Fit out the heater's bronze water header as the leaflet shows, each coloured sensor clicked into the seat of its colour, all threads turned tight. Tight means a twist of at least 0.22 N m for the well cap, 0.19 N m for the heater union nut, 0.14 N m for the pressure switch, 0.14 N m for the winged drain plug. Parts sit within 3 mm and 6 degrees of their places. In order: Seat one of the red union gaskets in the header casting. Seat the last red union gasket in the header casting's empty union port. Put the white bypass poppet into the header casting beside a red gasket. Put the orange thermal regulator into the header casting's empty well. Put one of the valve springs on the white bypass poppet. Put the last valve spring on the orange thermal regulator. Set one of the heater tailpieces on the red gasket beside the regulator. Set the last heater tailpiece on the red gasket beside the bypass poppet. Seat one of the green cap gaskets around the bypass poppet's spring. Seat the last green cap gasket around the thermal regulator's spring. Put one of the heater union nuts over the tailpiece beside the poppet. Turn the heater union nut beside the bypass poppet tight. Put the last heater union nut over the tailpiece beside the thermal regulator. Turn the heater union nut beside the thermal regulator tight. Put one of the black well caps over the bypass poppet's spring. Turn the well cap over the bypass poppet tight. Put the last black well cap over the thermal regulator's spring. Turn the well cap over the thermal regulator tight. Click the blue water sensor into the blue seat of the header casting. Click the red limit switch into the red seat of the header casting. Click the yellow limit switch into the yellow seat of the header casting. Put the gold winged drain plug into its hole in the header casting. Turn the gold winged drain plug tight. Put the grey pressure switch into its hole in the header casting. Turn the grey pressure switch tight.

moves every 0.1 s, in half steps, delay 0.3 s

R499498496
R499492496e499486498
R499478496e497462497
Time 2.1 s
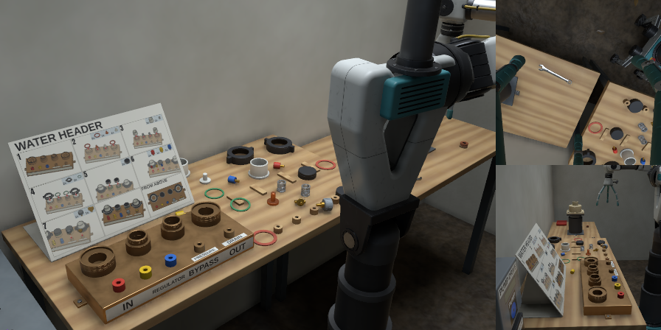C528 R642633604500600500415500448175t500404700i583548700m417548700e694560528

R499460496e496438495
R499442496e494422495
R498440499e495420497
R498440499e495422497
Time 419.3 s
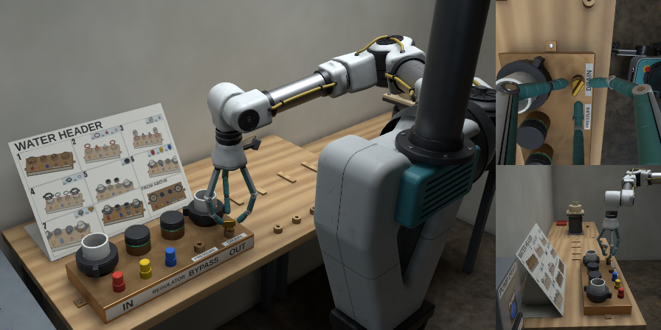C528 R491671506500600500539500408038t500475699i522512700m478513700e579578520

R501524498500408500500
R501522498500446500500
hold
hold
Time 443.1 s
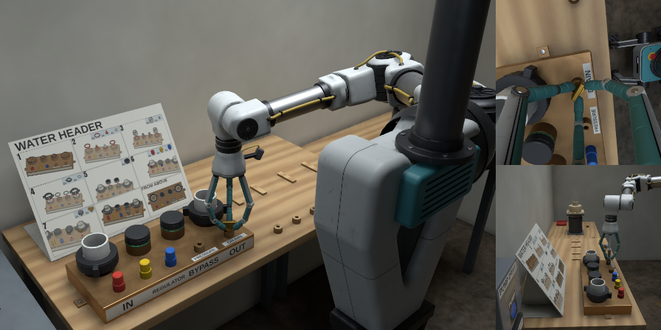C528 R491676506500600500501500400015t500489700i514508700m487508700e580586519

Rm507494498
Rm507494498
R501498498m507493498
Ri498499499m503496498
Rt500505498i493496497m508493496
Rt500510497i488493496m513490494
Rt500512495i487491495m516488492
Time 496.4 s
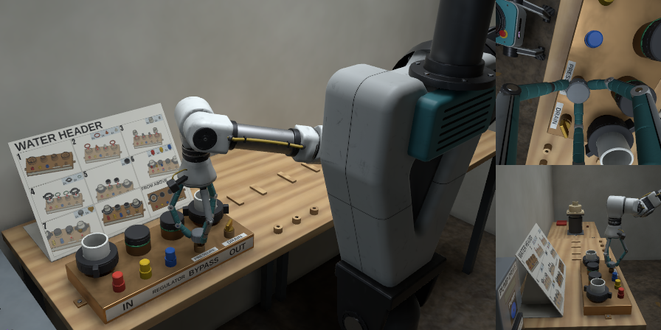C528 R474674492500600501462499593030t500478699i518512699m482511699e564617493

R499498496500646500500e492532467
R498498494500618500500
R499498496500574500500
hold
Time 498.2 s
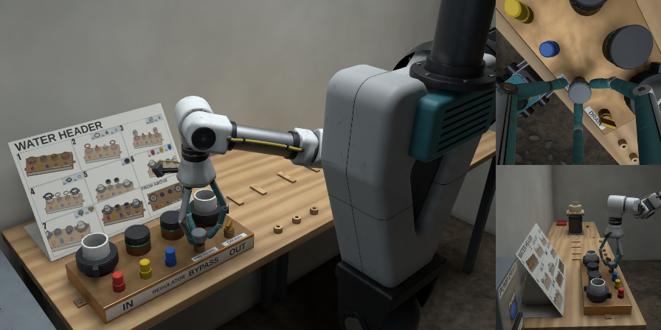C528 R474673491500600501524499597039t500474699i522514699m478513700e564616494

R501498498500346500500t500499500i501500500m498501500
R501498498500346500500i501500501
R501498498500344500500t500498501
R499498498499344498500i501500501
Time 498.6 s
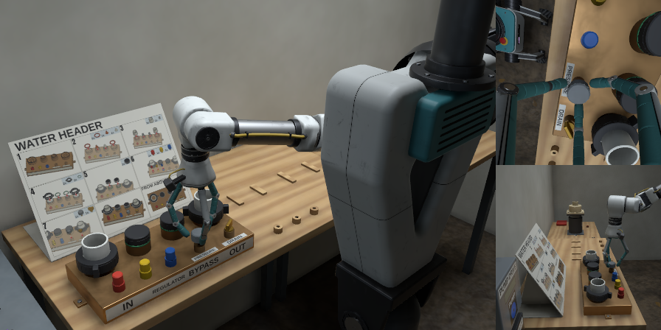C528 R474673491500600501442499581040t500474699i523514699m477514699e565608500

R499498498499344498500
R499496496499346498500e495452526
R499496498500346500500
R501498498500346500500
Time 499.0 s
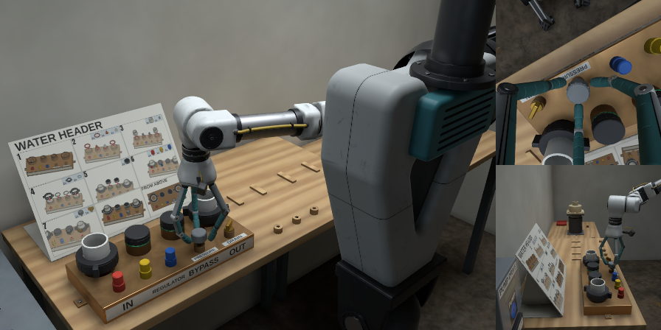C528 R474674491500600500400500508044t500472700i524514700m476515699e564601505

R501498498500344500500
R501498498502344499500
R499496498502344499500
R499498496500346500500e492458515
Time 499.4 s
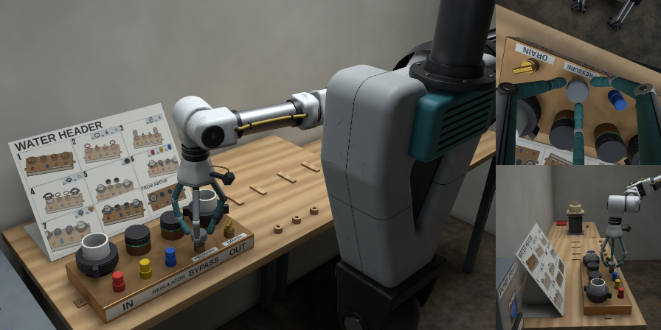C528 R474674491500600500429500430044t500472700i525514700m476515699e564594508

R499498498499346498500
R499498498499346498500
R499498498502344499500
R499498496500344500500
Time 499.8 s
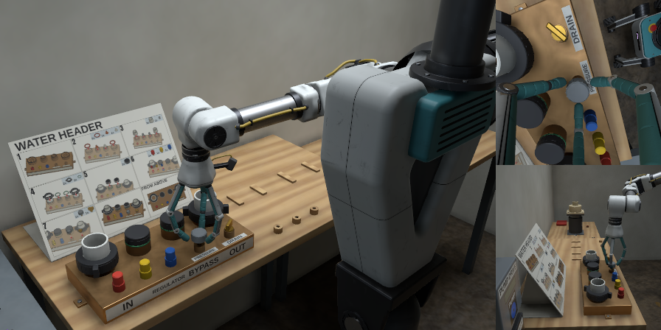C528 R474673491499600500497500400044t500472700i525514700m476515699e563589510

R499496496500352500500
R499496498500394500500
R501498498500440500500
hold
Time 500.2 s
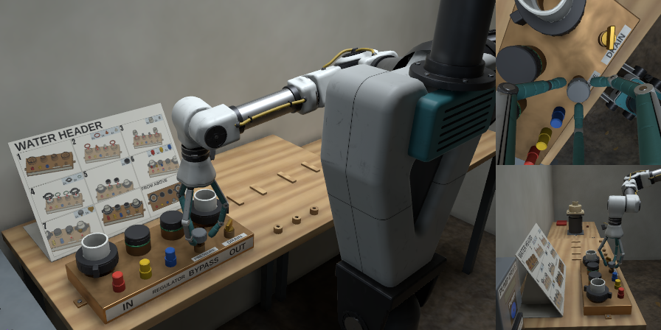C528 R474674491500600500581500441044t500472700i525514700m476515699e561582512

R501498498
hold
hold
Rt500506500i495497500m503498501
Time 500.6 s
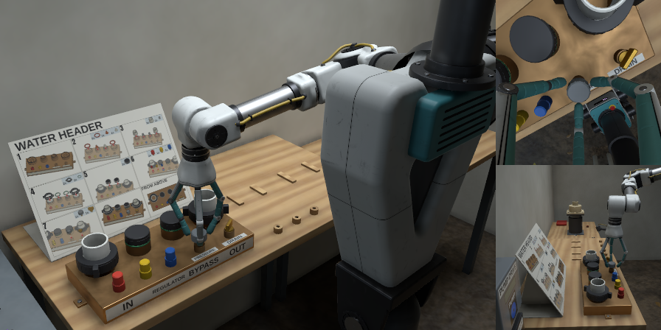C528 R474674491500600500593500464044t500472700i525514700m476515699e561581512

hold
Rt500506500i495497500m503497501
Rt500501500i495497500m505497500
Ri499500500m505497500
Rm505497499
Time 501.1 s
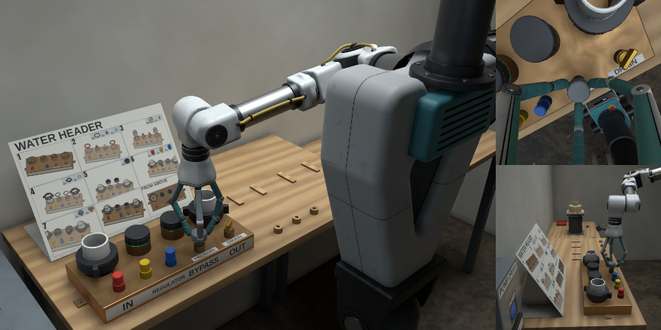C528 R474673491500600500593500464036t500476700i521512700m478513700e561581512

R499498496t500506498i493496497m505497498
Rt500512497i485491495m512493496
Rt500514496i482489494m515491495
hold
R499498498500524500500
R499498498500570500500e504508499
R499498498502612499500
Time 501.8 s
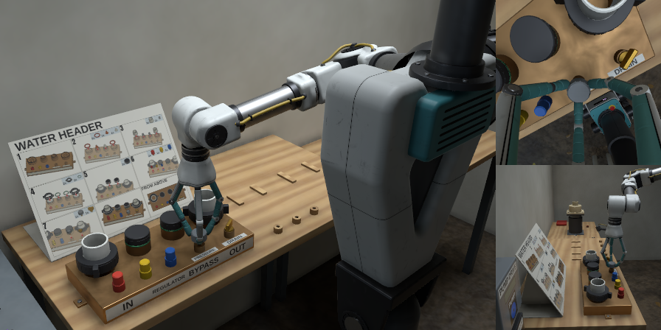C528 R474674491500600500593500464030t500478699i519511700m482511700e561581512

R499498498502638499500
R499498498502646499500
R499498498501650502500
R501498498501650502500
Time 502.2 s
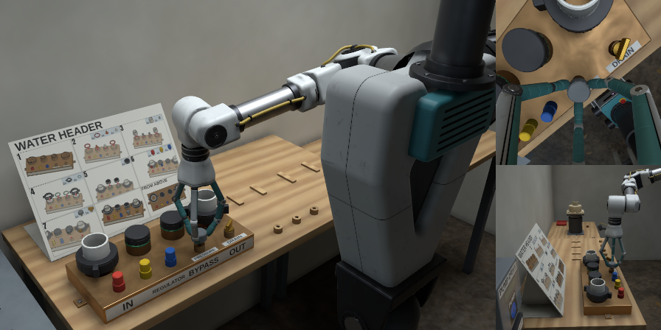C528 R474674491500600500573500431030t500478699i519511700m482511700e561583512

R501498496501652502500
R501498496500652500500e505532488
R499498496500652500500
R499498496500650500500t500513496i483489494m516491494
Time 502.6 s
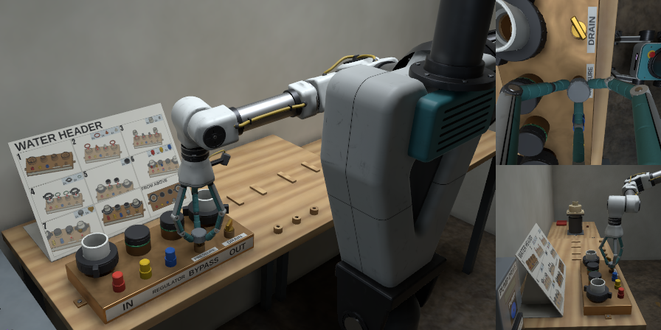C528 R474674492500600501498501400030t500478699i519511700m482511700e563589510

R499498496500650500500i484490494m515492494
R501498496500650500500i483490494m516492494
R501498496500650500500t500515495i481488493m518490493
R501498496500652500500t500517495i479487492m520489493e505538480
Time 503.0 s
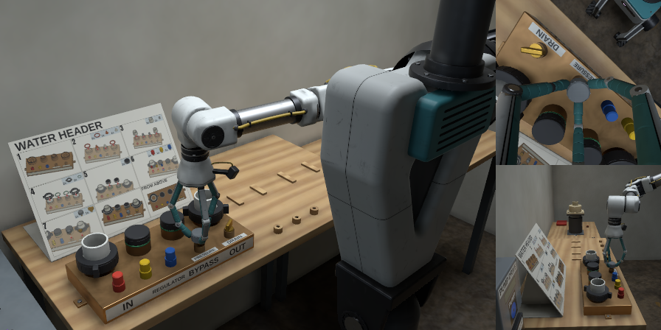C528 R474674492500600500424500435030t500478699i519511700m482510700e563595508

R499498496500652500500t500518495i478487492m521488492
R498498494502652499500
R498496494502650499500t500517495i478486492
R498496494500650500500e502542472
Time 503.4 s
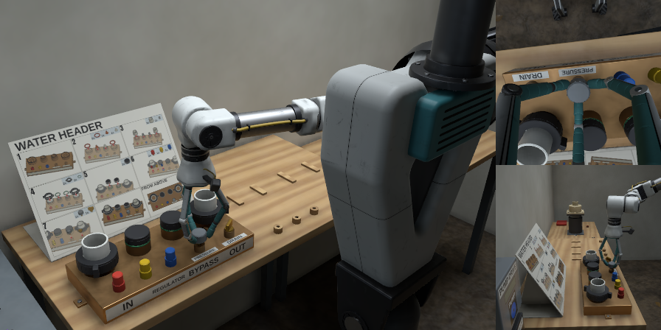C528 R474674492500600500401500514030t500478699i519511700m482511699e564601504

R499498496500650500500
R499496496501652502500
R498496494502652499500
R496496495502652499500e497548461
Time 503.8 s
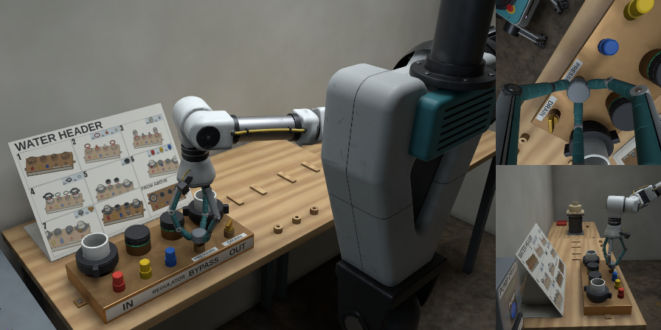C528 R474674492501600500444501583030t500479699i519511700m482510699e564609500

R497498497502650499500
R497498497501626502500
R499496496501580502500
hold
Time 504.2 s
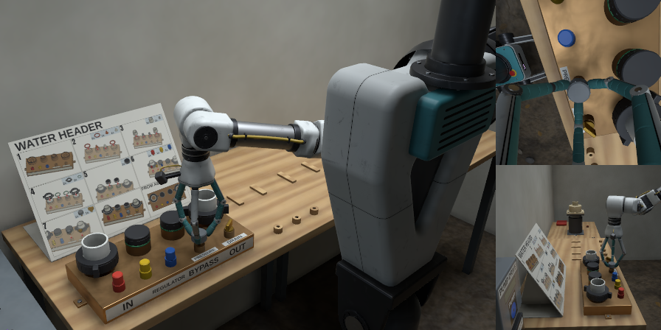C528 R474674492500600500515500599030t500479699i519511700m482511699e564615495

hold
R497496497502504499500t500514496i481487493m518489493
Rt500511497i485489495m514491495
Rt500513496i482487493m517490493
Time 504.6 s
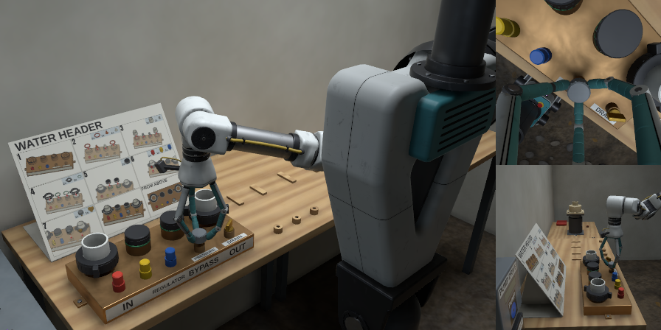C528 R474674491500600500564501577030t500479699i519511700m482511699e564620490

R497496497500500500500t500515496i480486492m519489493
Rt500512496i484489494m515491494
Rt500504499i495496498m505497498
R498494499t500499500i501500500m499500500
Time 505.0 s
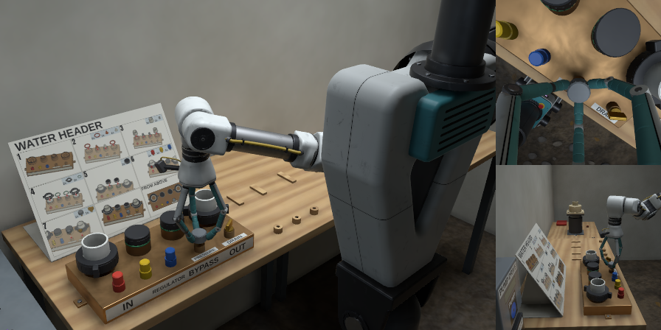C528 R474674491500600500565500576030t500479699i519511700m482511699e563620489

Rt500498500i501500500m499500500
R499496498498492501500t500498500i502500500m499500500
R499498498498452501500t500498500i502501500m499501500
R499500498500406500500t500496500i505503500m496502500e508464535
R499500498500368500500i503502499m496502499
